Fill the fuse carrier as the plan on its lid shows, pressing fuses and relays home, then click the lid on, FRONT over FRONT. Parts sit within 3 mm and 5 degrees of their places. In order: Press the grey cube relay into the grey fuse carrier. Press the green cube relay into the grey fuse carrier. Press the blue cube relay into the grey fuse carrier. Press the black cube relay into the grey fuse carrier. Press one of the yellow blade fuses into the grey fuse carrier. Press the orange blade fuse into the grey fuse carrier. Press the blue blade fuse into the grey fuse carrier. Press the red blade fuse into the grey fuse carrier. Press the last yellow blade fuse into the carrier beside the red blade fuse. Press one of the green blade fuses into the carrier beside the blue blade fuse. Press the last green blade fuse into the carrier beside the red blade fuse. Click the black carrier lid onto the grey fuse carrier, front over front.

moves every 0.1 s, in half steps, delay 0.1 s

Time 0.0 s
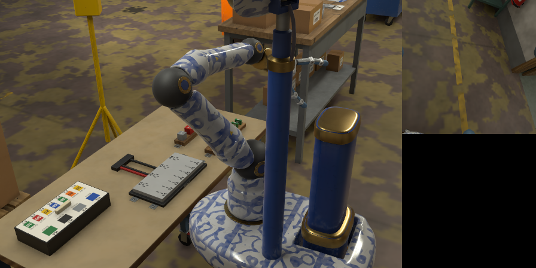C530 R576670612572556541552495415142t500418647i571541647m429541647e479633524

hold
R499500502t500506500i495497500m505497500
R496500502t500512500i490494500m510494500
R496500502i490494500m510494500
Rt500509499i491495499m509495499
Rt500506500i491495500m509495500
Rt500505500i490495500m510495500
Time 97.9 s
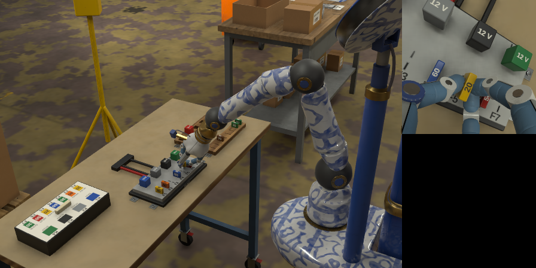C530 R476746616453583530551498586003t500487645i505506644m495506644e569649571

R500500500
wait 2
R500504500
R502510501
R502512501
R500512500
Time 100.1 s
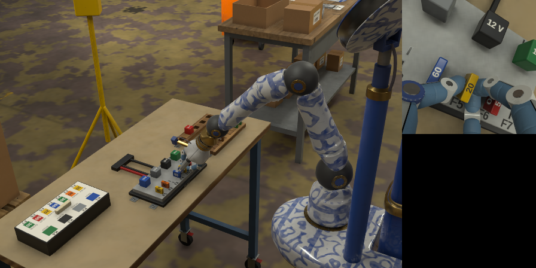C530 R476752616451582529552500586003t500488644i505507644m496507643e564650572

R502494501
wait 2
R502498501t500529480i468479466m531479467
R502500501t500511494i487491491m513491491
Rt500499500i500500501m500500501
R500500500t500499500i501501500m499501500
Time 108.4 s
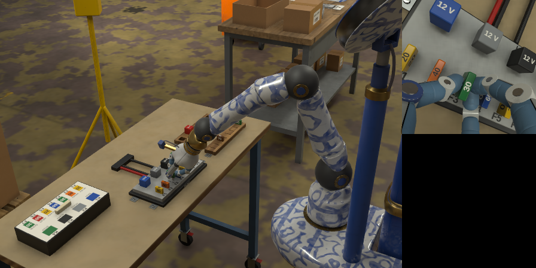C530 R467747601452583530552499586002t500485645i506504644m497504644e564651566

R500508503498502499500
R502508501
R500508500
R500510500
R500514500
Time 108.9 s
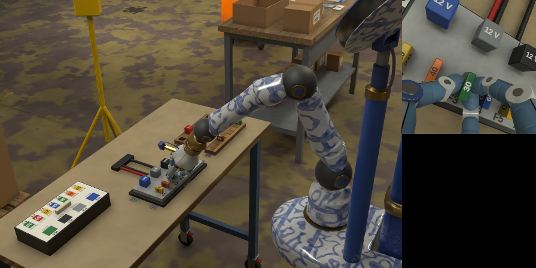C530 R467749601453583530553499585002t500485645i506504644m497504644e563651566

R500514500
Rt500530480i467480467m532479465
Rt500533476i464479460m535478459
Rt500536472i461477454m537476452
Rt500537470i460476451m538476449
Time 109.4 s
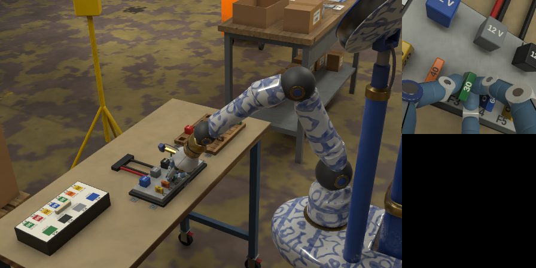C530 R467750601453583530553500585002t500486645i506504644m497504644e562652566

R502508501
R502516501
R502526501
R500530500
R502534501
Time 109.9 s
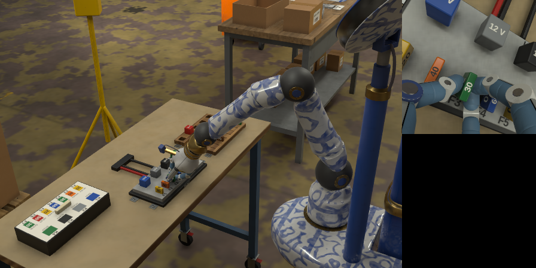C530 R467751601453583530553500585002t500486644i507505644m497505644e561652565

R502530501
R502526501
R502512501
R500500503
R502496501
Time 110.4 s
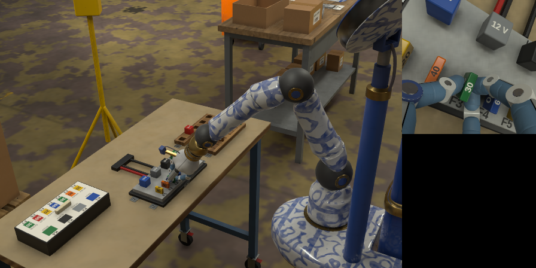C530 R467752601452583530553500585002t500487644i506505644m498505644e560652565

hold
R502498501
hold
Rt500529480i466479465m532479465
Rt500511495i486492491m513491491
R502500501t500499500i500500501m500500501
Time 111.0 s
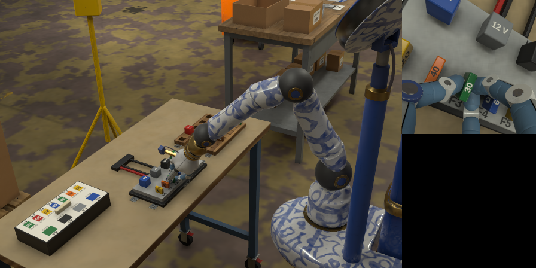C530 R467752601453583530553499585002t500486644i506505644m497505644e560652565

Ri501501500m500501500
Rt500499499i501501499m499501499
Rt500499499i501501499m498501499
R500498500t500498499i501501499m497501499
R498482499m498501500
